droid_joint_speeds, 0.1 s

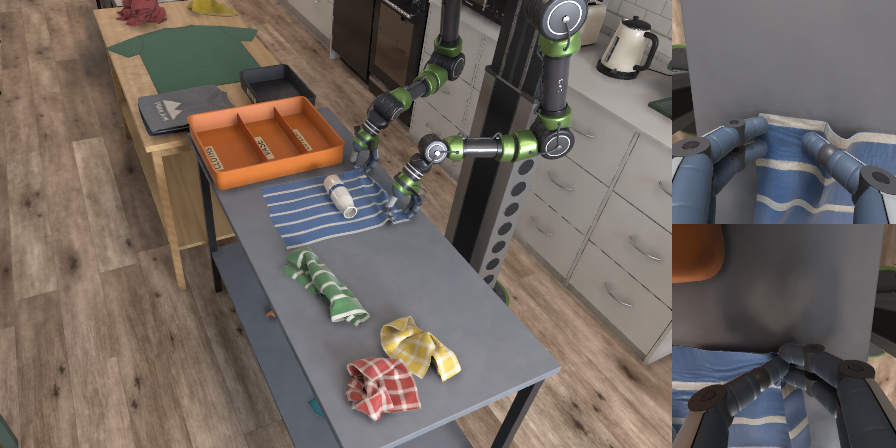R joints -25 -21 111 -19 -54 -150, 371 -117 15, 0 0 -100, -100 -2 0, 0, tips 0 -5 141, 12 5 144, -12 6 144. L joints -20 -23 112 -17 -52 -154, 371 143 17, 1 0 -100, 100 1 1, 30, tips 0 24 145, 12 -22 146, -12 -22 146. Torso joints 738. Base. Camera 1146 1202 1083, -35 -67 -65, -91 42 5

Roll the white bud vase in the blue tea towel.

[0.00, -0.01, 0.01, 0.00, -0.01, 0.00, 1.00, 0.000, 0.013, -0.002, 0.000, 0.000, 0.000, 0.000, 0.000, 0.000, -0.01, 0.01, 0.05, 0.01, -0.06, -0.01, 0.65, 0.000, 0.000, 0.000, 0.000, 0.000, 0.000, 0.000, 0.000, 0.000, -0.001, 0.000, 0.000, 0.00]
